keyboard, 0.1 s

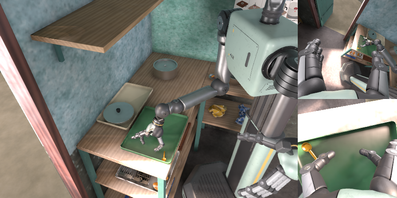R -37 996 763, -32 91 -27, -84 -14 53, 60, tips 0 -40 137, 23 102 130, 0 38 139, -23 103 129. L 227 501 322, -72 64 29, 14 -27 95, 126, tips 0 76 145, 23 -74 147, 0 -74 147, -23 -74 147. Base. Camera 1026, -3 65 76, 100 4 0

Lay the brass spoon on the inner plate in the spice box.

R> d3 r3 s1 e2 x4 thumb 0 3 -4 middle 0 -3 -4
